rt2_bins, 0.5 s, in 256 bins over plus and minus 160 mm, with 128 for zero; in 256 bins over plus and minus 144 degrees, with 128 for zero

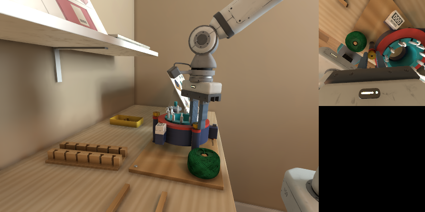R 428 5 907, 0 0 -100, 78 -63 0, 24. Base. Camera 362 482 1060, 36 -91 -22, -93 -37 3

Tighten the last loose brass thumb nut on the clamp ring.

0 128 128 129 128 128 116 164 128 128 128
